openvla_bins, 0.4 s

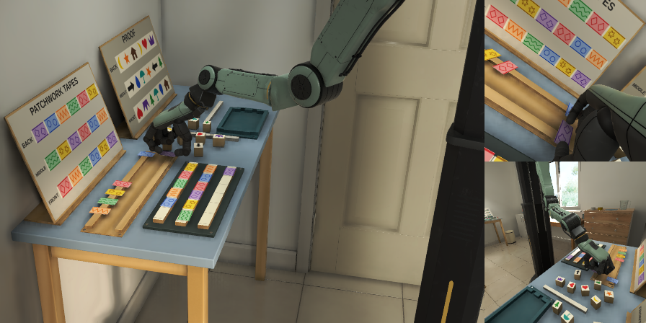R -207 -19 1747, -4 90 43, -97 -15 21, 20, tips 22 28 129, 23 83 130, 8 52 84, -13 49 75. Base. Camera 1565, 3 -90 -43

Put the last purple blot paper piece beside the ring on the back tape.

131 141 81 121 178 161 40 128 128 128 128 128 128 128 128 128 128 128 127 128 128 128
